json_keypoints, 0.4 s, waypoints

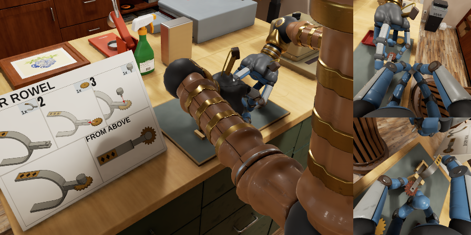R 553 -153 960, -13 71 -69, 98 17 0, 37, tips 0 -30 180, 109 0 179, 0 27 180, 26 0 113. L 446 -80 1042, 12 -76 -64, -49 -61 62, 15, tips 0 18 179, 17 0 179, 0 -17 178, -18 0 179. Camera -65 438 1572, 67 -41 -62, -51 -86 0
{"right": {"points": [567.8, -238.3, 1043.0, 524.6, -158.3, 959.6, 580.8, -148.3, 959.6], "thumb": [0.0, -29.7, 180.3], "index": [109.5, 0.0, 179.0], "middle": [0.0, 27.0, 179.7], "ring": [25.8, 0.0, 113.0]}, "left": {"points": [431.5, 10.5, 1119.3, 437.3, -90.9, 1053.0, 454.7, -69.4, 1031.0], "thumb": [0.0, 17.6, 178.5], "index": [16.9, -0.3, 178.6], "middle": [-0.4, -17.3, 177.8], "ring": [-17.8, 0.3, 178.8]}}

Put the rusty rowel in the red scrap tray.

{"right": {"points": [569.3, -249.6, 1042.9, 533.4, -168.3, 959.5, 575.0, -161.0, 959.5], "thumb": [0.0, -18.3, 175.3], "index": [109.4, 0.0, 179.0], "middle": [0.0, 14.1, 172.8], "ring": [25.8, 0.0, 113.5]}, "left": {"points": [431.6, 10.6, 1119.4, 441.0, -86.2, 1048.4, 451.0, -73.9, 1035.8], "thumb": [0.0, 8.3, 173.4], "index": [1.9, 1.3, 169.9], "middle": [-0.7, -4.0, 170.0], "ring": [-1.8, 1.9, 169.8]}}
